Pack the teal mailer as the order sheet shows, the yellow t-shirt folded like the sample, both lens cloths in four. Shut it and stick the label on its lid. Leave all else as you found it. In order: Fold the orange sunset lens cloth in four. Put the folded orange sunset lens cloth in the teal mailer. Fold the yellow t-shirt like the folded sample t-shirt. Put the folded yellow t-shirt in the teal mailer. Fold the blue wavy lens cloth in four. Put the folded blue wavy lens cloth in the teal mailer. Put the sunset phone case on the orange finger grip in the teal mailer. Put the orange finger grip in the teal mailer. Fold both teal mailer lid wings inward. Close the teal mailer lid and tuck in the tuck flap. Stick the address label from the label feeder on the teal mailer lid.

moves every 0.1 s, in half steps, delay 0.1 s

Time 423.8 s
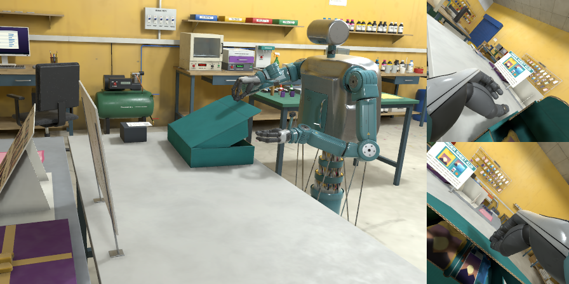C516 R528582736456588484416453471000t514541623i522551626m504549625e549579816 L550607669400500505505500600025t515473625i521433625m504433625e667624685

L524496448477518504500e540492495
L518496459477518504500e527496504
Rt501502500 L511496472483514504500e514500507
L505500488491508502500e505502506
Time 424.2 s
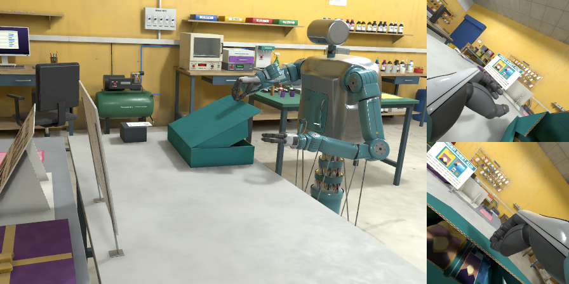C516 R528582736456588484416453471000t514541623i521550625m504549625e549579816 L554606660402499518518516597025t515473625i521433625m504433625e675622683

L500500497
hold
hold
hold
R500500494503500497500 L499498498496504501500t500502500i500498500m500498500
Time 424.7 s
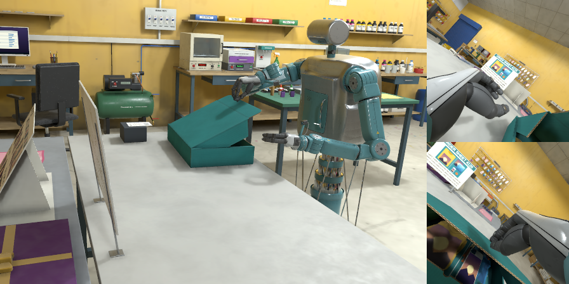C516 R528582736456588484416453471000t514541623i521551626m504549625e549579816 L555606659402499520520519596025t515473625i521433625m504433625e676622684

R500498487503500495500t500494501i500507501m500508501 L497498497488508502500t500508500i500492500m500492500e495506515
R500496482504500492500t500479502i502522502m500521502 L496500493486512502500t500513500i500487500m500487500
R500496479502500490500t501472501i501530500m500531500 L495500491483516501500t500517500i500484500m500484500
R502496475504500489500t501474500i499522499m501523499e499484472 L494498490480518504500t500518500i500483500m500483500e472514526
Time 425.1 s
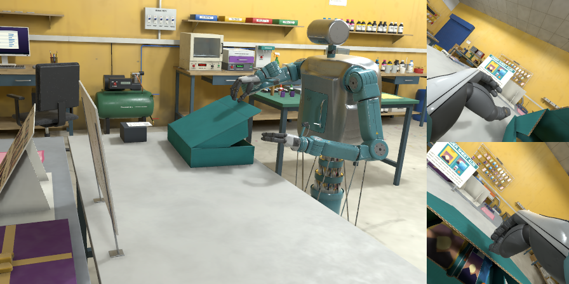C516 R528582733460591486414458470019t514530625i522564627m504563627e550578813 L554606659404499527526527593044t515483625i521423625m504423626e675623686

R502498472505500488500t501480499i499515498m501515498e498474470 L494498490477520504500t500518500i500482500m500483500e465514524
R504496471504500486500t501486499m500508499e497466471 L494496490475522505500i500488500e464506507
R504496468504500486500t501490499e497460471 L491498489474524504500
R506496466505500485500m500502500e498458470 L491496489473524505500
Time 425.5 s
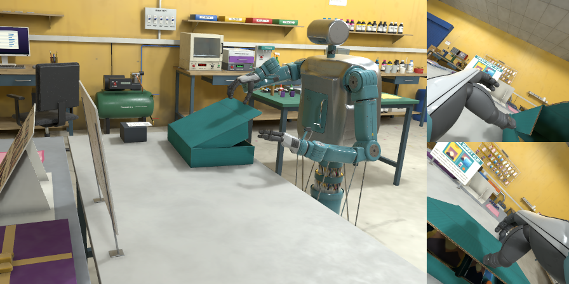C516 R529581728469594489411467469061t515507624i521584625m504584625e549573807 L553606657409502541538543582083t515502625i521404626m504404626e669625690

R504496465505500485500t500498500e500458469 L491496489473524505500
R503496466505500485500t500503500e502458472 L491496489473524505500m500499500
R503496466505500485500t500505501e504458473 L489496491473522505500
R503496469504502486500e505460472 L489496491474520504500
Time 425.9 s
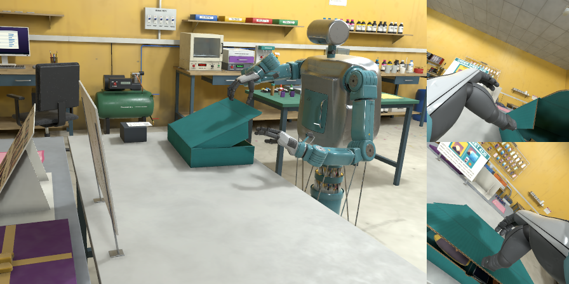C516 R530580721479598493408478468064t515505624i522584625m504585625e549564801 L551605655417508555549559564085t515503625i521403626m504403626e661623684

R503498469504500486500e506462474 L489498493479520503500
R503498469504500486500e509464474 L487498498479520503500
R503500469505500485500e512474471 L484496503479518503500
R503504469505500485500e516484466 L481498511479518503500
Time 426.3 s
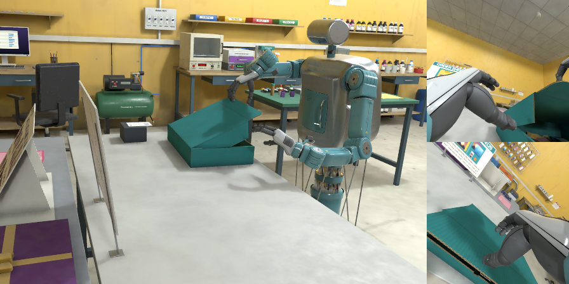C516 R531580714490599497406489468061t515508625i522584625m504585625e550556795 L549605655426516565555570546085t515503625i521403626m504403626e654619677

R503506466504500483500e517482464 L476498518479518503500
R503506466504500483500e518472466 L474496525477520504500
R503506466506500482500e523470462 L471498530477520504500
R503506466507502484500e529470460 L468498533479518503500
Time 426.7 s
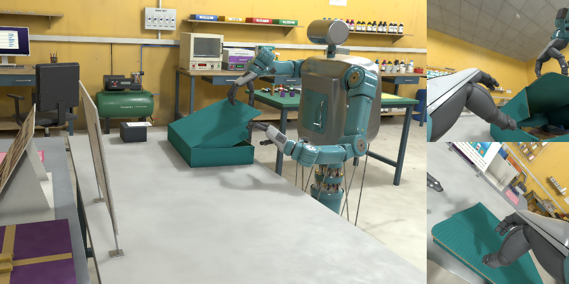C516 R532582707502600501405502468061t515508625i522584625m504585625e554551787 L544604659434525571558578526085t515503625i521403626m504403626e646615672

R503508466505502485500e530472458 L469498534479516503500
R501508467504500486500e532476460 L470498536481516503500
R501508470504500486500e536478459 L472498535483516501500
R501506473504500486500e540484458 L472496532484514503500
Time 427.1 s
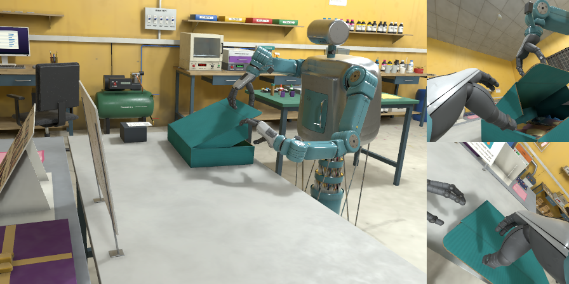C516 R533583701513599504406514469061t515508625i522584625m504585625e560545778 L539605666442533574558581509085t515503625i521403626m504403626e638611669

R502504477504500489500e540488461 L476498528487512503500
R501506483502500493500 L481500521488508502500
R500502487500500494500 L489498515492506499500
R501502492 L494496508496504501500
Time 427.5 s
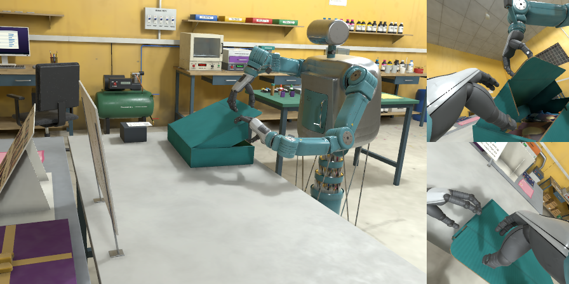C516 R533584696521597507407523470061t515508625i522584625m504585625e568543770 L534604672448540575556583495085t515503625i521403626m504403626e631608669

hold
L500502500500500500500
R498500501
hold
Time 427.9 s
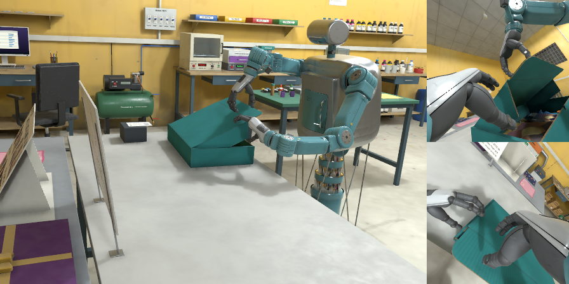C516 R533584695523597507408524470061t515508625i522584625m504585625e570542768 L533604673449541576556583493085t515503625i521403626m504403626e630607669

hold
L497504503500500503500
L495508507498500504500
L493508511498500504500
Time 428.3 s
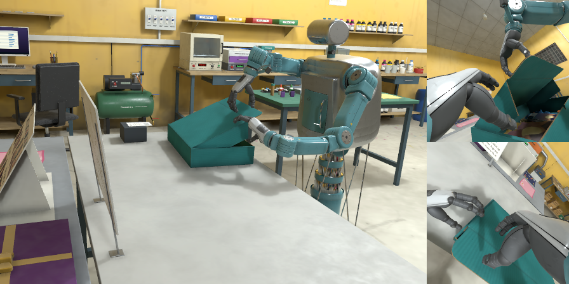C516 R533584695522597507408524470061t515508625i522584625m504585625e570542768 L533605673448540575555583493085t515503625i521403626m504403626e630607669

L492508512498500504500
L490508513
L489506512
L488504513
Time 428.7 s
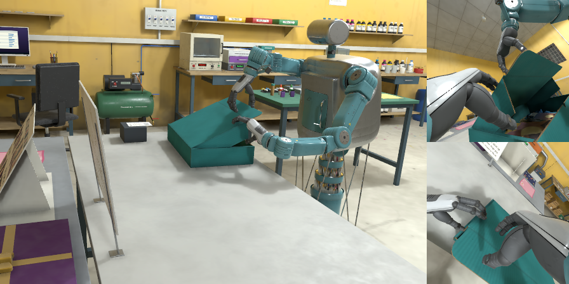C516 R533584695522597507408524470061t515508625i522584625m504585625e570542768 L531607676447540575553584492085t515503625i521403626m504403626e628607671

L488502513
L488502513
L489502512
L491502511
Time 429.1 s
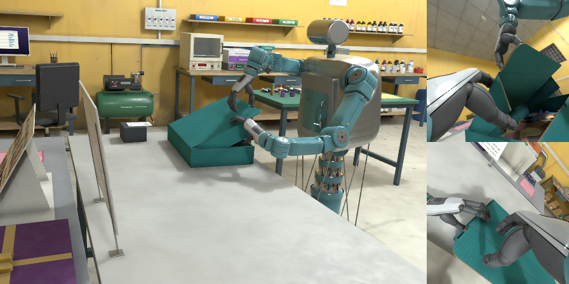C516 R533584695522597507408524470061t515508625i522584625m504585625e570542768 L529607679447540575553584492085t515503625i521403626m504403626e627607672

L494502508
hold
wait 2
L500502500t500497500i500505500m500504500
hold
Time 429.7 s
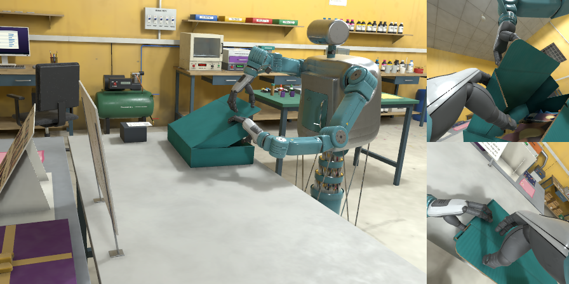C516 R533584695523597507408524470061t515508625i522584625m504585625e570542768 L528607680447540575553584492085t515503625i521403626m504403626e626607673

Li500499500m500504500
Lt500497500i500498500m500499500
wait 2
Lt500498499
hold
Lt500497500
Lt500495500
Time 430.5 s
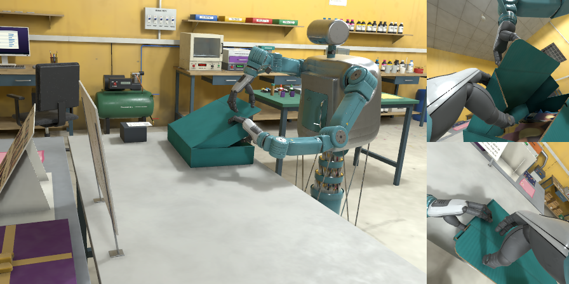C516 R533584695523597507408524470061t515508625i522584625m504585625e570542768 L528607680447540575553584492078t516496624i521403625m504404626e626607673

Lt500495500
hold
Lt499496500
Lt499496500
Lt500496500
R502500499500500503500 Lt500501500i500501500
R503502500498500507500 Lt500497500i500504501m500502500
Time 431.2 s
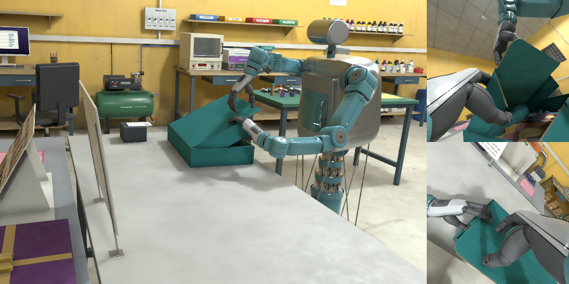C516 R533584695523597507408524470061t515508625i522584625m504585625e570542768 L528607680447540575553584492071t515489624i521403625m504404626e626607673

R505504503498500510500 Lt500492500i500507501m500504500
R507506505496500514500 Lt501489499i500508501
R508508504495500515500e472500529
R510510502493500516500e475498526 Lt501489500i499507501m500504500
